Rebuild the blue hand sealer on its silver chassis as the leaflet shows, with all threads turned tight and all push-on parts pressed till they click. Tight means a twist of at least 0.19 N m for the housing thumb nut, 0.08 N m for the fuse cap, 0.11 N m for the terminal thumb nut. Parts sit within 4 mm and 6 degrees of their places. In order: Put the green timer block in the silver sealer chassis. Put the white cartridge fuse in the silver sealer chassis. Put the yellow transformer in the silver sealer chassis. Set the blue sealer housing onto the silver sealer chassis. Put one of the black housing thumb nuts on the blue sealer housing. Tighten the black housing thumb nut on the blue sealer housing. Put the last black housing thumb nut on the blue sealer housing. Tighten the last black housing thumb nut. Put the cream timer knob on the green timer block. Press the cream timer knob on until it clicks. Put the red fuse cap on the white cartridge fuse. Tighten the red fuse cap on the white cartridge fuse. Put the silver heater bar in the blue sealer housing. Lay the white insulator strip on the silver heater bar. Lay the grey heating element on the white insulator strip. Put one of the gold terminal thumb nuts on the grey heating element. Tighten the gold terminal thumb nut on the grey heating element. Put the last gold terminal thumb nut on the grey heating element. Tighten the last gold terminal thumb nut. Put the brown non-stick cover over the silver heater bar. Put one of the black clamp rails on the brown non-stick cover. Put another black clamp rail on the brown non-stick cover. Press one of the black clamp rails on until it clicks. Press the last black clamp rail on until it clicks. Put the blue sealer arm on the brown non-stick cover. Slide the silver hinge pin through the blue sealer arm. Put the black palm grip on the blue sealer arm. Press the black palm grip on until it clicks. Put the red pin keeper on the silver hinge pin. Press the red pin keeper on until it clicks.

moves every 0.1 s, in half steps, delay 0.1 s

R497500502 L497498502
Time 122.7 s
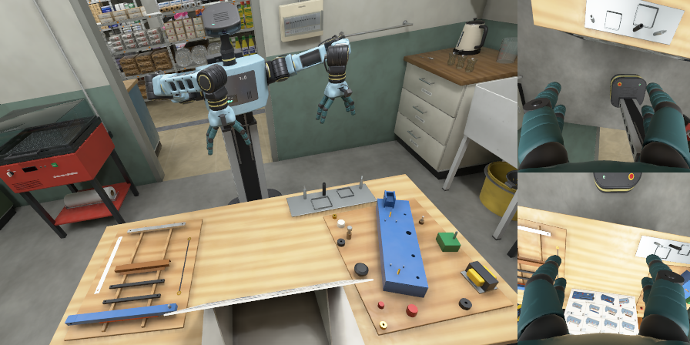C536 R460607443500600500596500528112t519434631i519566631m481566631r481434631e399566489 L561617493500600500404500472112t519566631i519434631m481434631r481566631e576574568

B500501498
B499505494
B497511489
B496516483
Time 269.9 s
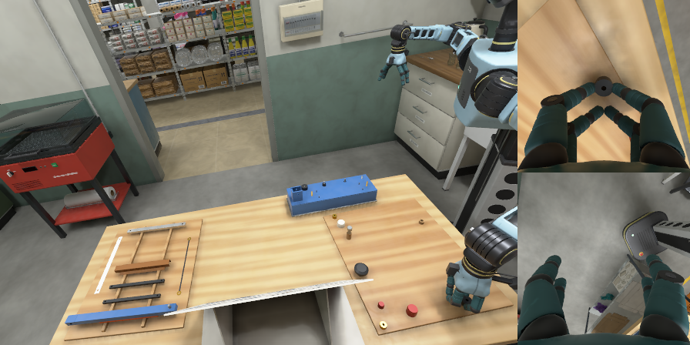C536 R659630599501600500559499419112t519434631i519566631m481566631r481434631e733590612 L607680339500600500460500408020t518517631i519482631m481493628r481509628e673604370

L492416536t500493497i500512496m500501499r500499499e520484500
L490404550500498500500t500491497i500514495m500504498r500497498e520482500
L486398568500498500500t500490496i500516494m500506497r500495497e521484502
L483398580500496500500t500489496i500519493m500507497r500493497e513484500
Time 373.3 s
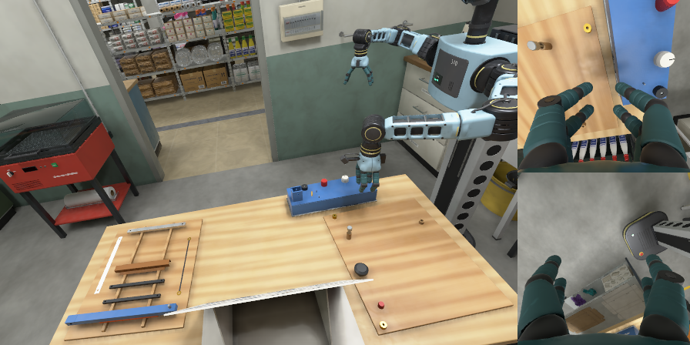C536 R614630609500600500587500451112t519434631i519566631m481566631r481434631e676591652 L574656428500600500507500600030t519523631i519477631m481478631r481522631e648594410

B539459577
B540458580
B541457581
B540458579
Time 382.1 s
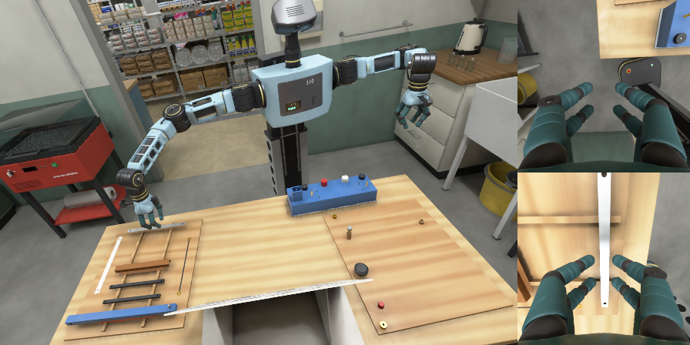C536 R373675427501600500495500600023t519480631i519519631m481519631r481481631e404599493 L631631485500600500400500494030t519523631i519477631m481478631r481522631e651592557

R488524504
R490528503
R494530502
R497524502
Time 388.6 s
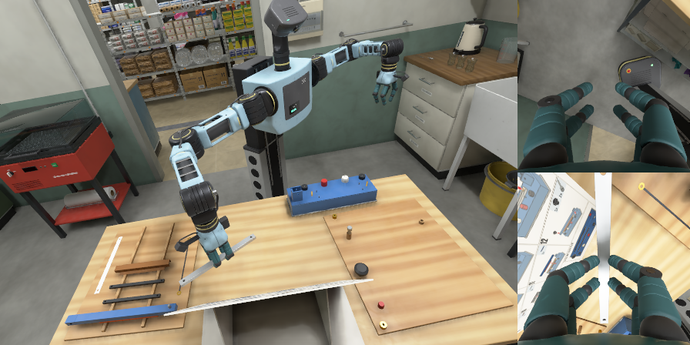C536 R453649361499600500441500581010t519487630i519513631m481513631r481487631e428599434 L628631544500600500420500441030t519523631i519477631m481478631r481522631e605591616

R535476533500472500500
R559476551500456500500
R578478564500444500500
R595484579500430500500e489506516
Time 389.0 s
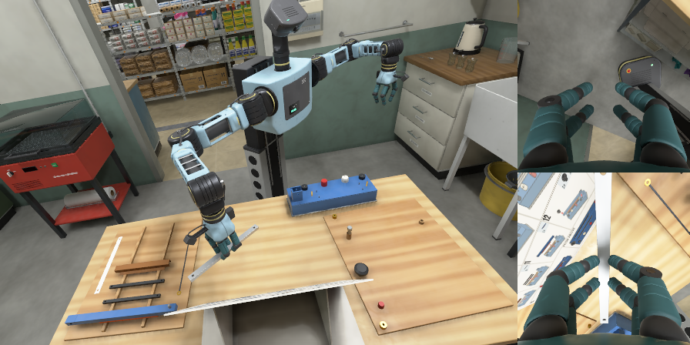C536 R459646366499600499429500570010t519487630i519513631m481513631r481487631e427599435 L628631544500600500420500441030t519523631i519477631m481478631r481522631e605591616

R606490588502422499500e493506510
R614494594502414499500e498508504
R616496598502412499500
R618498599502412499500
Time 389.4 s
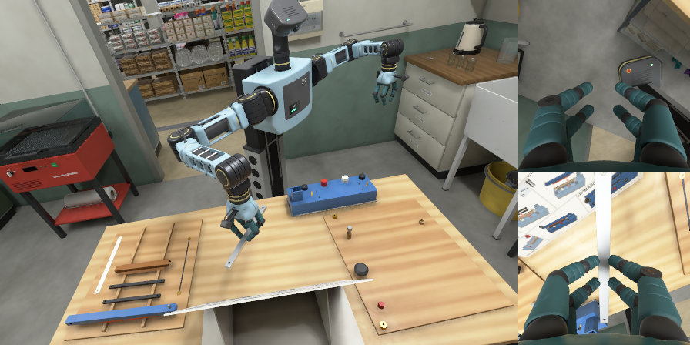C536 R475644379499600499407500536010t519487630i519513631m481513631r481487631e426599437 L628631544500600500420500441030t519523631i519477631m481478631r481522631e605591616

R618498599502412499500
R619500601504412499500t500518492m500470482
R618500599503412500500e535488456
R618498599503412500500e547490447
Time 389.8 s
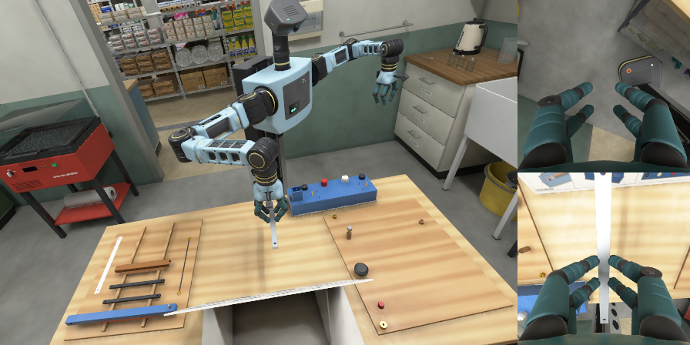C536 R494644394499600499401499490010t519487630i519513631m481513631r481487631e428598434 L628631545500600500420500441030t519523631i519477631m481478631r481522631e605591616

R618498599502412499500
R619498598503412498500
R619498598503410498500
R619500598502410499500
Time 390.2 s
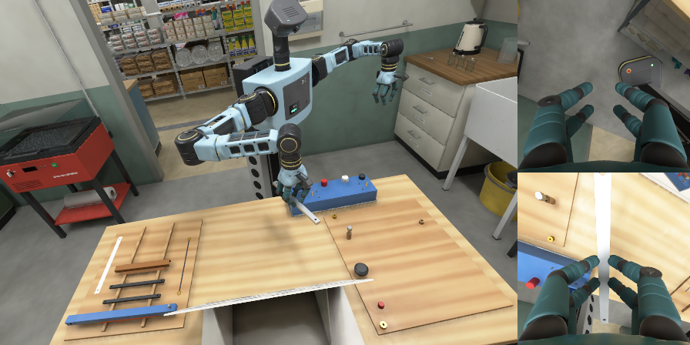C536 R512644409499600499416499446010t519487630i519513631m481513631r481487631e436596425 L628631545500600500420500441030t519523631i519477631m481478631r481522631e605592616

R618500599502410499500
R618500599502412499500e627464439
R618498599502412499500e637464446
R616500598502414499500
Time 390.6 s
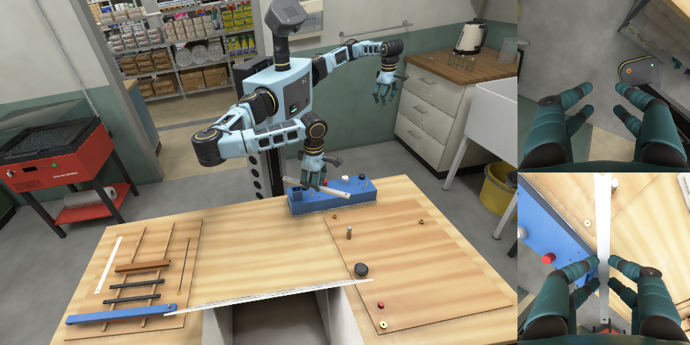C536 R530644424499600499450499413010t519487630i519513631m481513631r481487631e452592415 L628631545500600500420500441030t519523631i519477631m481478631r481522631e605592616

R611504594502416499500
R599518585502424499500
R585532573502436499500
R564552555502452499500
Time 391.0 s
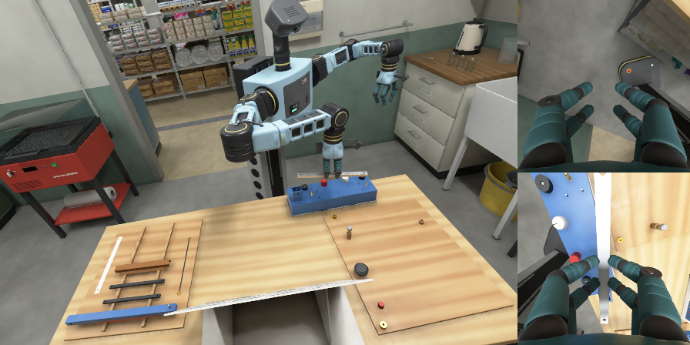C536 R547646437499600499492499400010t519487630i519513631m481513631r481487631e475587409 L628632545500600500420500441030t519523631i519477631m481478631r481522631e605592616

R545566539502466496500
R525574524502478496500
R512574513
R504562505
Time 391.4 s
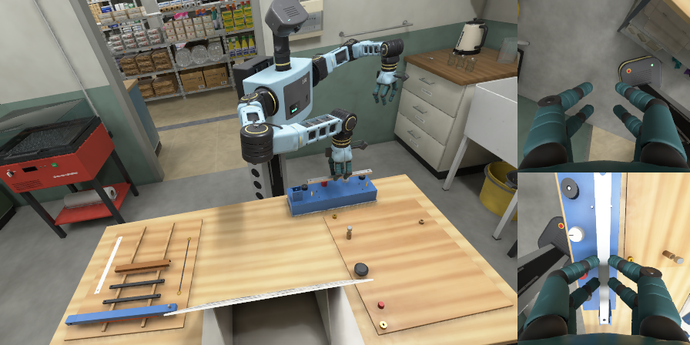C536 R555656444499600500511500401010t519487630i519513631m481513631r481487631e487590409 L628632545500600500420500441030t519523631i519477631m481478631r481522631e605592616

R500544503
R498526501
R498512501500500500500
hold
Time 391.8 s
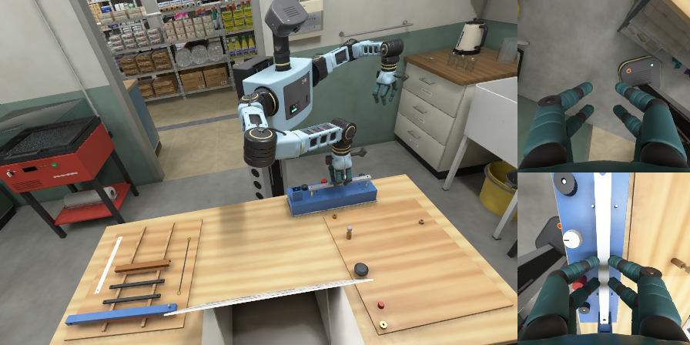C536 R555663444500600500512500401010t519487630i519513631m481513631r481487631e489593409 L628632545500600500420500441030t519523631i519477631m481478631r481522631e605592616

hold
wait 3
R496500498
hold
hold
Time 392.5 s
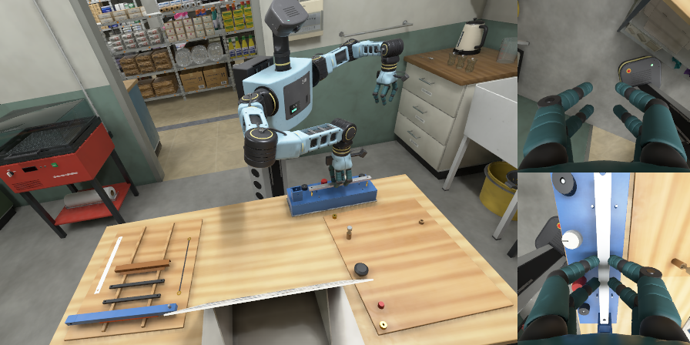C536 R555663444500600500512500401010t519487630i519513631m481513631r481487631e489593409 L628632545500600500420500441030t519523631i519477631m481478631r481522631e605592616

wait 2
R497500500
R497502500
R497506500502502499500
R497512500
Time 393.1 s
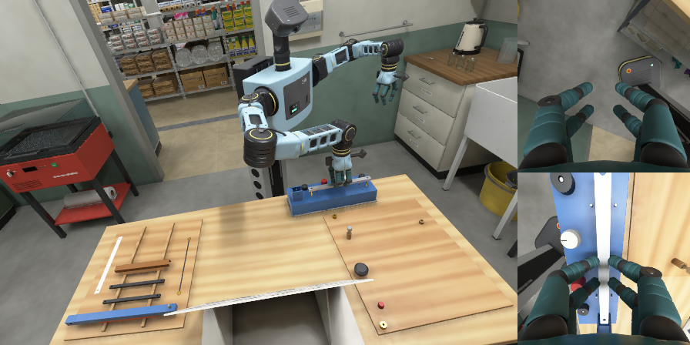C536 R555663444500600500512500401010t519487630i519513631m481513631r481487631e488593409 L628632545500600500420500441030t519523631i519477631m481478631r481522631e605592616

R497516500
R498520501e504502499
R498520501
R498520501
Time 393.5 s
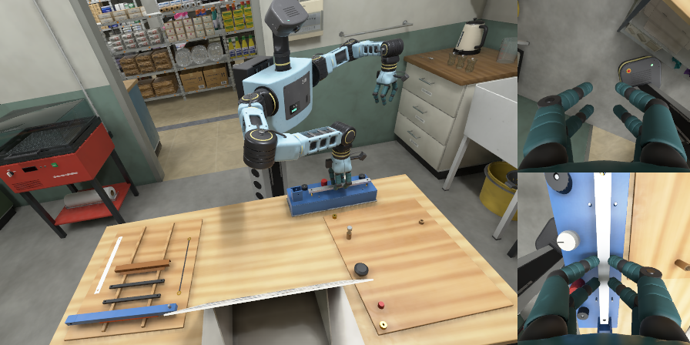C536 R555666444500600501511501401010t519487630i519513631m481513631r481487631e488594409 L628632545500600500420500441030t519523631i519477631m481478631r481522631e605592616

R497520500
R497518500
R497516500
R498510501
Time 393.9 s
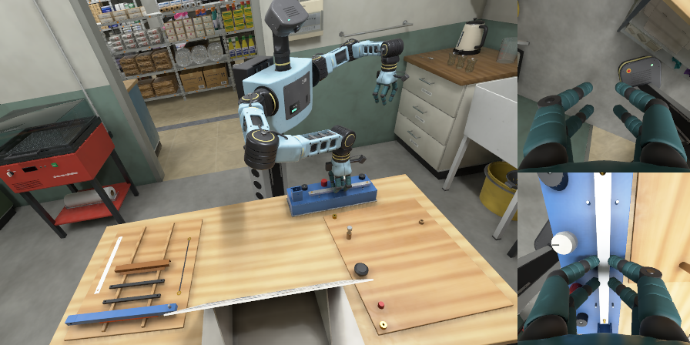C536 R555669444500600501511501401010t519487630i519513631m481513631r481487631e489595409 L628632545500600500420500441030t519523631i519477631m481478631r481522631e605591616

R498506501
hold
hold
hold
Rt500513495i500477488m500476488r500523488
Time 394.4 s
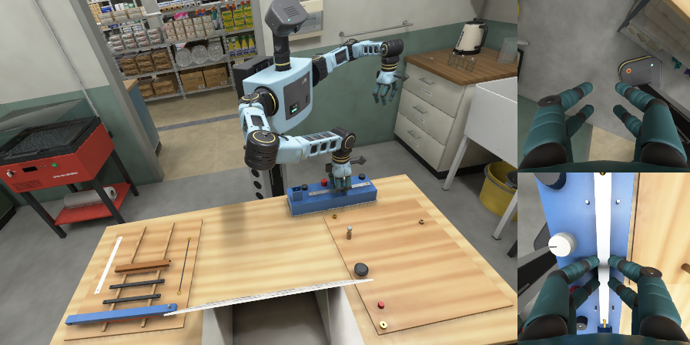C536 R555671444500600501511501401010t519487630i519513631m481513631r481487631e489596409 L628632545500600500420500441030t519523631i519477631m481478631r481522631e605591616

Rt500505499i500492497m500492497r500508497
Rt500499500i500501500m500501500r500499500
Rt500497500i500503500m500503500r500497500
R497496500t500496500i500504500m500504500r500496500
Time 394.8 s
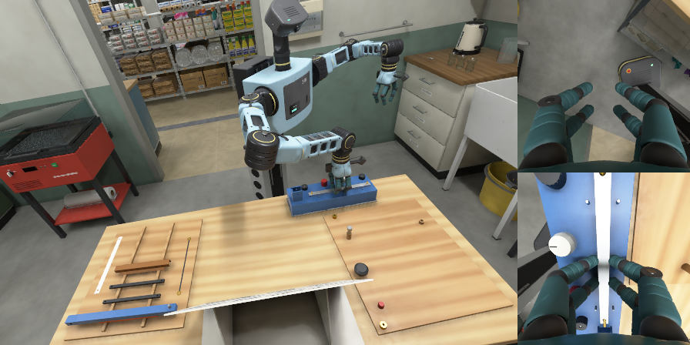C536 R555671444500600501511501401013t519485631i519515631m481515631r481485631e489596409 L628632545500600500420500441030t519523631i519477631m481478631r481522631e605591616

R497490500
R497478500
R497464500t500499500i500502500m500502500r500498500
R498448501t500499500
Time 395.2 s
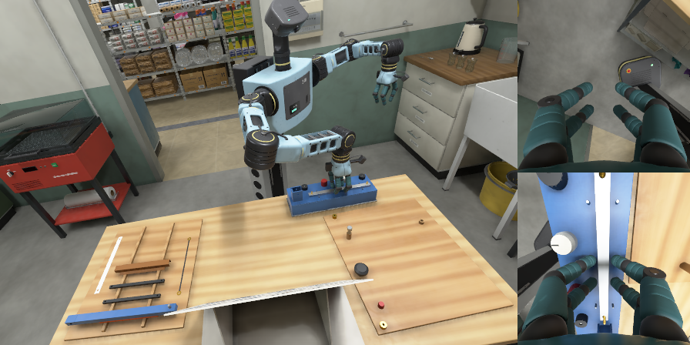C536 R555669444500600501511501401020t519482631i519518631m481518631r481482631e489595409 L628632545500600500420500441030t519523631i519477631m481478631r481522631e605591616

R498434501t500499500
R498426501i500501500m500501500
R498426501
R498438501
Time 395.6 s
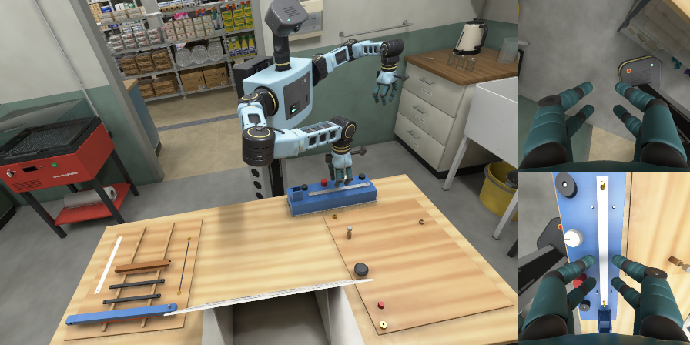C536 R555659444501600501511501401022t519481631i519519631m481519631r481481631e488592409 L628632545500600500420500441030t519523631i519477631m481478631r481522631e605591616

R497454500
R497474500
hold
hold
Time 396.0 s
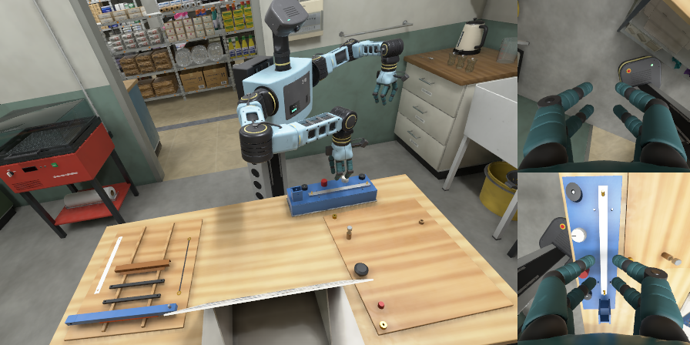C536 R555652444501600501511501401022t519481631i519519631m481519631r481481631e487589409 L628632545500600500420500441030t519523631i519477631m481478631r481522631e605591616

hold
hold
B498497495
B491489482
B482478464
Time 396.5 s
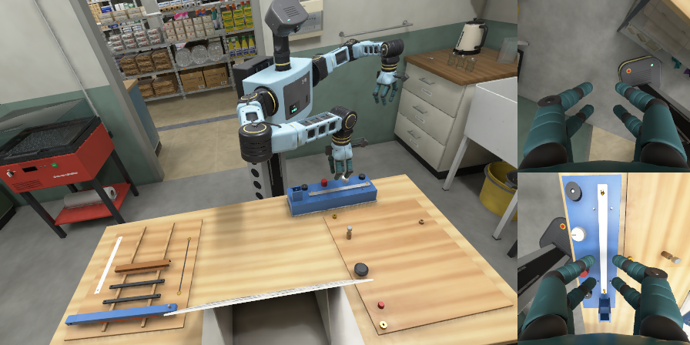C536 R554652443500600501510501401022t519481631i519519631m481519631r481481631e486589409 L628632544500600500419499441030t519523631i519477631m481478631r481522631e605591616

R488498497 B473468448
B468462438
B467461435
B471464441
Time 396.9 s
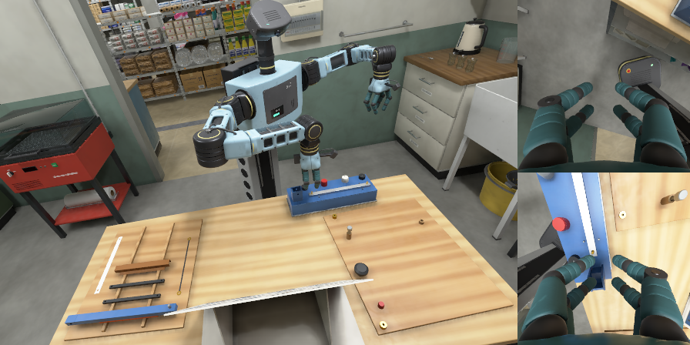C536 R521652433501600501495501400022t519481631i519519631m481519631r481481631e454589409 L610631521500600500411500454030t519523631i519477631m481478631r481522631e600591599

B477472454
B486483472
hold
hold
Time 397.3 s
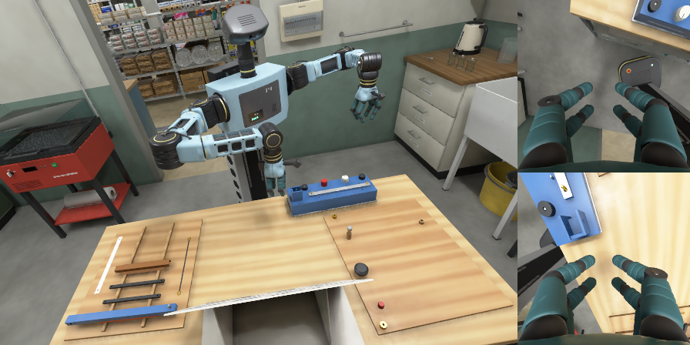C536 R496652429501600501484501401022t519481631i519519631m481519631r481481631e423589414 L594631507500600500406500465030t519523631i519477631m481478631r481522631e593591582

hold
hold
hold
hold
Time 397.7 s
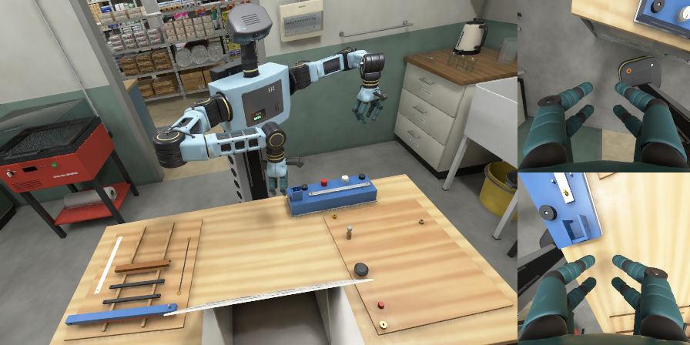C536 R499652430500600501484501401022t519481631i519519631m481519631r481481631e423589414 L596632507500600500406500465030t519523631i519477631m481478631r481522631e593591582

hold
hold
hold
hold
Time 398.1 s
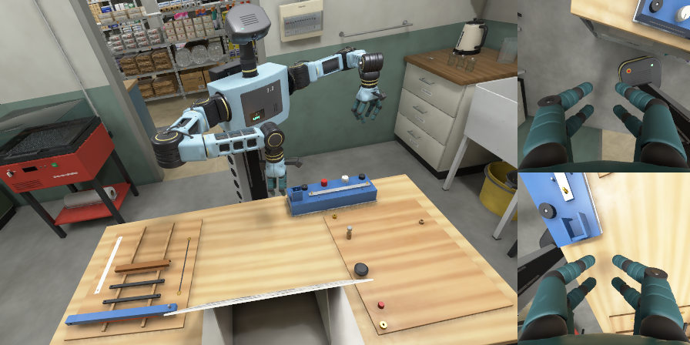C536 R498652430500600501484501401022t519481631i519519631m481519631r481481631e423589414 L596632507500600500406500465030t519523631i519477631m481478631r481522631e593591582

hold
R489500498500506500500t500504500i500496500m500496500r500505500
R481502494500512500500i500495500m500495500
R466504488500526500500t500502499i500496499m500496499r500504499
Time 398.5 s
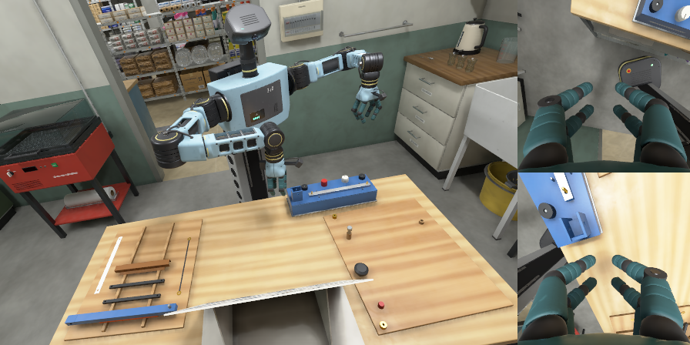C536 R497652430500600501483501402019t519483631i519518631m481518631r481483631e423589414 L596632507500600500406500465030t519523631i519477631m481478631r481522631e593591582

R452508483500538500500t500512496i500482493m500482493r500518493
R434510475500554500500t500505498i500493497m500493497r500508497
R419512469500566500500t500511496i500484493m500484493r500516493
R405514464500574500500t500494503i500508504m500507504r500492504
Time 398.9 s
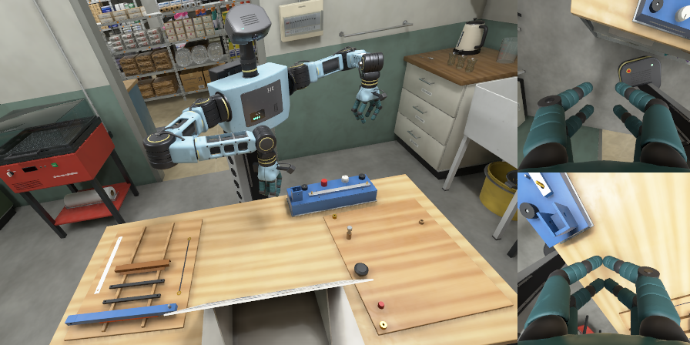C536 R490653427501600501463501407000t519491628i519506627m481507628r481494628e416590416 L596632507500600500406500465030t519523631i519477631m481478631r481522631e593591582

R398516462500580500500t500494503m500508504r500491504
R395516461500582500500r500492503
R395516461500584503500m500504501
R395516461500584503500
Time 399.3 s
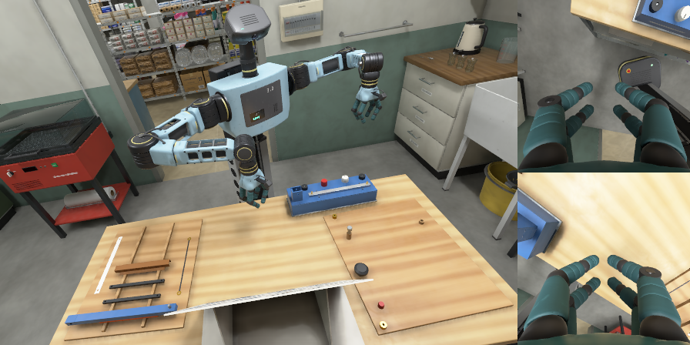C536 R475655420502600500428502431011t519486631i519513631m481514631r481487631e400593423 L596632507500600500406500465030t519523631i519477631m481478631r481522631e593591582

R395516464500584503500
R393516465498584501500
R393516468498584501500
R391516472498584501500
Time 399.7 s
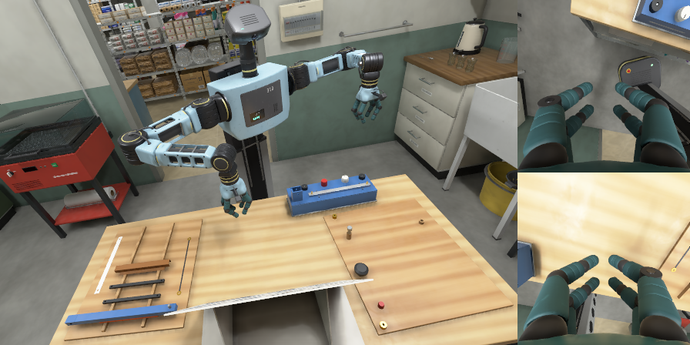C536 R459658414501600500405501470012t519486631i519514631m481514631r481486631e387595434 L596632507500600500406500465030t519523631i519477631m481478631r481522631e593591582

R392516474501584502500e446512581
R391516475501586502500
R391516475501584502500
R392516476500584500500
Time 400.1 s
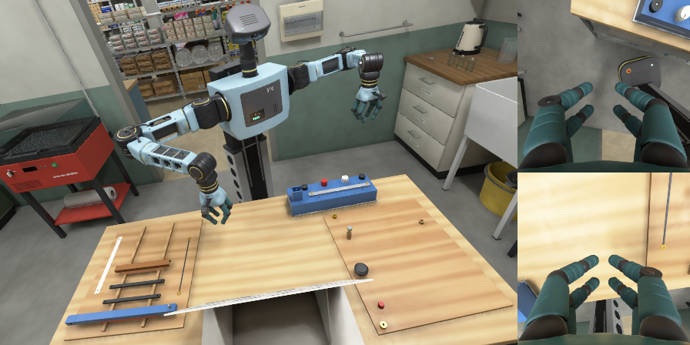C536 R442661410501600500401501515012t519486631i519514631m481514631r481486631e377596447 L595631507500600500406500465030t519523631i519477631m481478631r481522631e593591582

R390516478498584501500
R392516479500584503500
R390516480500584503500e480508560
R390516483501584502500e482508559
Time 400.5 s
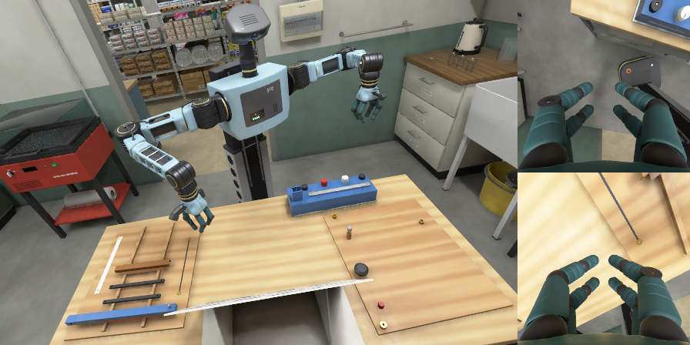C536 R425663406501600500418501557012t519486631i519514631m481514631r481486631e372597458 L595631507500600500406500465030t519523631i519477631m481478631r481522631e593591582

R389516486500584500500e487512555
R389516489500584500500
R390514490498584501500
R390516493500584503500
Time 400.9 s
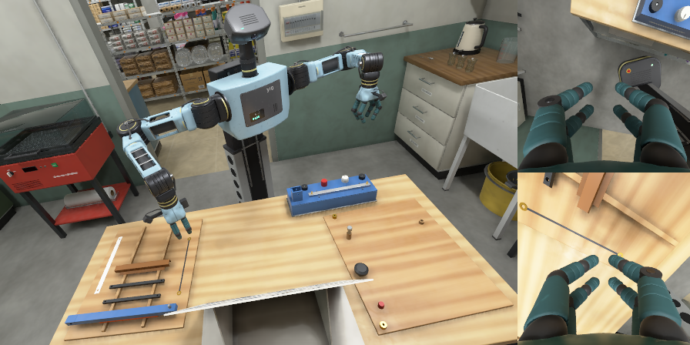C536 R408666403501600500452501588012t519486631i519514631m481514631r481486631e369598467 L595631507500600500406500465030t519523631i519477631m481478631r481522631e593591582

R390516493500584503500e495506534
R390516493501584502500e496506528
R390516493500584500500e498512524
R389516496500584500500e499510518
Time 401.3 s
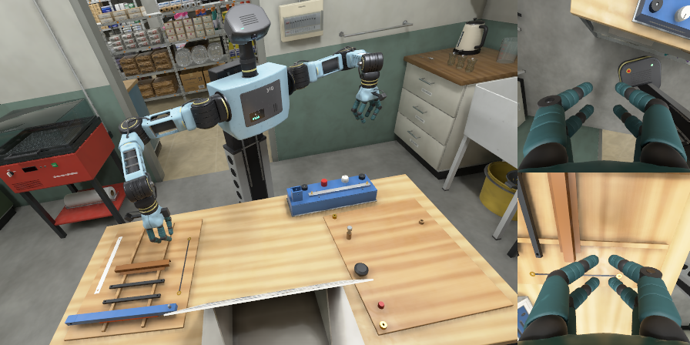C536 R391668401500600500495500600012t519486631i519514631m481514631r481486631e368599473 L595632507500600500406500465030t519523631i519477631m481478631r481522631e593591582

R389516499498584501500e499508516
R388514502500584503500e500508513
R390514503500584503500
R389514506501584502500
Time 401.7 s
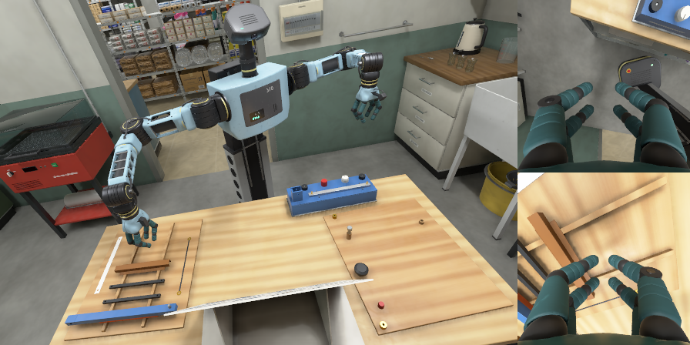C536 R374671401501600500540500592012t519486631i519514631m481514631r481486631e368600475 L595631507500600500406500465030t519523631i519477631m481478631r481522631e593591582

R389516509501584502500
R389516509498584501500e501510494
R389516509500584503500e503510490
R393514508498582501500e504514485
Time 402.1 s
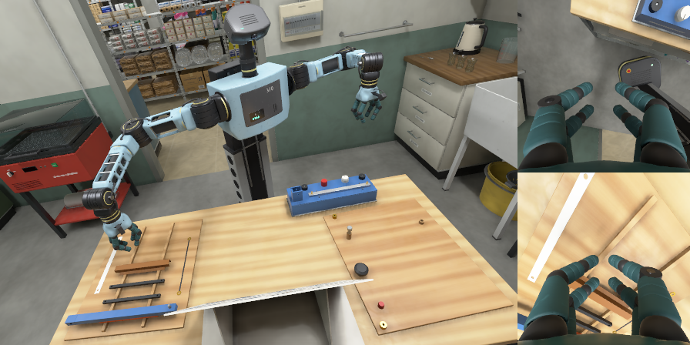C536 R356674402501600500576499565012t519486631i519514631m481514631r481486631e368601475 L595631507500600500406500465030t519523631i519477631m481478631r481522631e593591582

R398514507500580503500e505508476
R409512509500570503500e504510472
R422510506500560503500
R441506505498546501500
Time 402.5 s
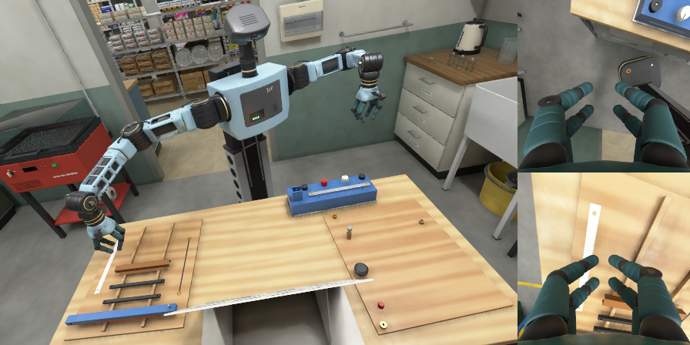C536 R341676403500600500596499528012t519486631i519514631m481514631r481486631e369603472 L595631507500600500406500465030t519523631i519477631m481478631r481522631e593591582

R460504503498532501500
R477502502
R488500501501508502500
hold
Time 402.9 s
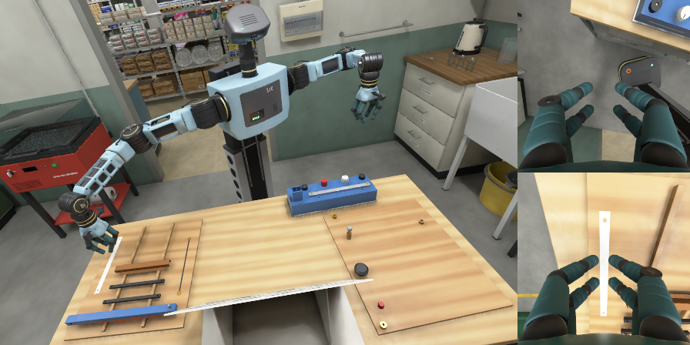C536 R334677403500600500599500511012t519486631i519514631m481514631r481486631e369604469 L595631507500600500406500465030t519523631i519477631m481478631r481522631e593591582

hold
hold
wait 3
R504498502
hold
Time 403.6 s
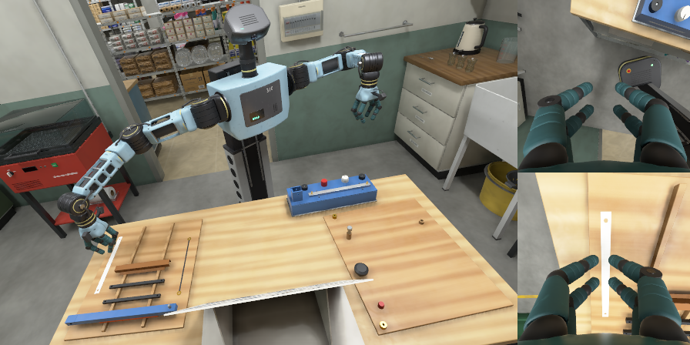C536 R334677403500600501599500510012t519486631i519514631m481514631r481486631e370604468 L595631507500600500406500465030t519523631i519477631m481478631r481522631e593591582

hold
hold
hold
R501504502
R502510503
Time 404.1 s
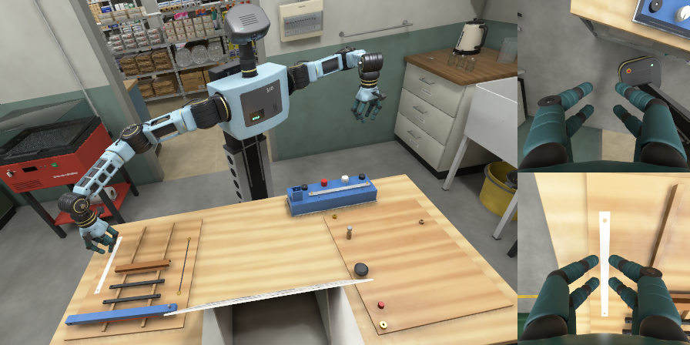C536 R334677403500600501599500510012t519486631i519514631m481514631r481486631e369604468 L595631507500600500406500465030t519523631i519477631m481478631r481522631e593591582

R502520503497502500500
R502528503
R501532502
R501530502
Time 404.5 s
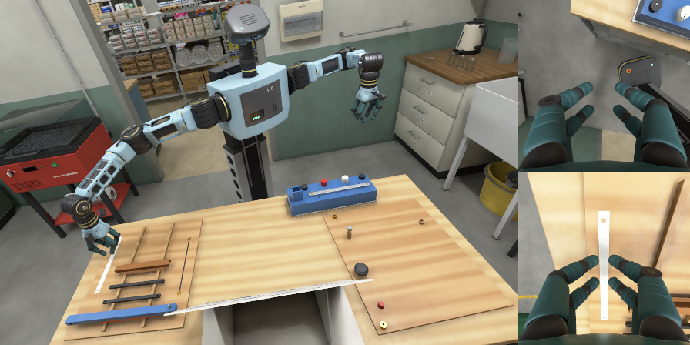C536 R335680403500600500600500510012t519486631i519514631m481514631r481486631e370604468 L595631507500600500406500465030t519523631i519477631m481478631r481522631e593591582

R501524502
R501516502
hold
hold
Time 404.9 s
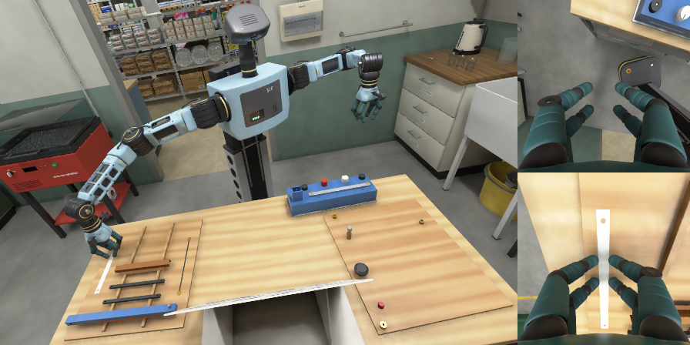C536 R335684403500600500600500509012t519486631i519514631m481514631r481486631e370606467 L595631507500600500406500465030t519523631i519477631m481478631r481522631e593591582

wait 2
Rt500505500i500495500m500495500r500505500
hold
Rt500505500i500495500m500495500r500505500
Rt500505500i500494500m500495500r500505500
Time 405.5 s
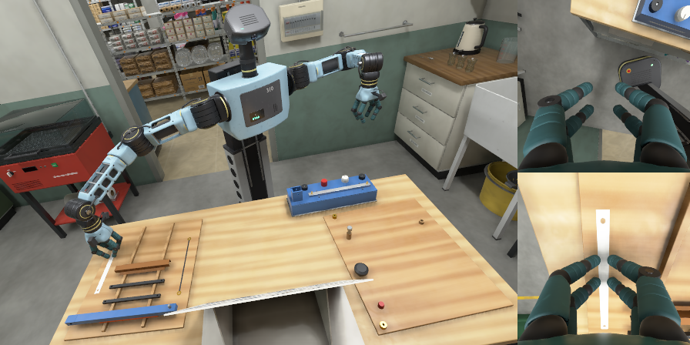C536 R335684403500600500600500509006t519489631i519512631m481511631r481489631e370606467 L595631507500600500406500465030t519523631i519477631m481478631r481522631e593591582

Rt500505500i500495500m500495500r500505500
Rt500504500i500495500m500495500r500505500
Rt500503498i500494497m500495497r500505497
Rt500507496i500489494m500490494r500510494
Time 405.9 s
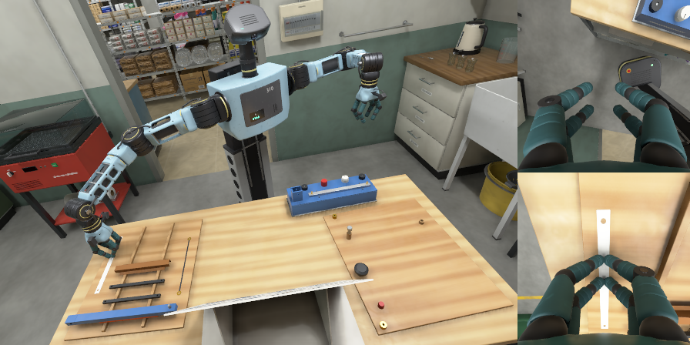C536 R335684403500600500600500509000t519493631i519508632m481508631r481493631e370606467 L595631507500600500406500465030t519523631i519477631m481478631r481522631e593591582

Rt500510495i500485492m500485492r500514492
Rt500510495
hold
Rm500486493
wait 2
R500496500
R500492500
R500484500
R501476502
